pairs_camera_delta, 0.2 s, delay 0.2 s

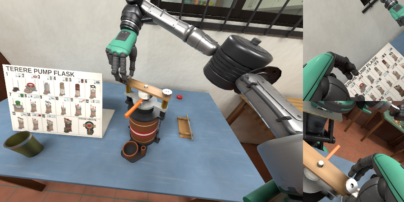R -85 -89 359, -7 76 64, -36 58 -73, 38, tips 15 20 125, 24 73 126, 6 73 126, -10 40 66, -22 39 60. L -454 -91 53, 3 50 86, -30 83 -47, 40, tips 15 -19 124, 24 -74 126, 6 -74 125, -10 -41 66, -21 -39 60. Base. Head -19 27. Camera 468, 8 -76 -64

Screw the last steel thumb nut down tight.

R: position x=+0 y=+0 z=+0 rotation rx=+0.0 ry=+0.1 rz=+0.0 grip=-29 thumb thumb_x=+0 thumb_y=+10 thumb_z=+0 index index_x=+0 index_y=-10 index_z=+0 middle middle_x=+0 middle_y=-11 middle_z=+0 ring ring_x=+0 ring_y=+0 ring_z=+0 little little_x=+0 little_y=+0 little_z=+0 | L: position x=+0 y=+0 z=+0 thumb thumb_x=+0 thumb_y=+0 thumb_z=+0 index index_x=+0 index_y=+0 index_z=+0 middle middle_x=+0 middle_y=+0 middle_z=+0 ring ring_x=+0 ring_y=+0 ring_z=+0 little little_x=+0 little_y=+0 little_z=+0 | base forward=+0 left=+0 turn_left=+0.0
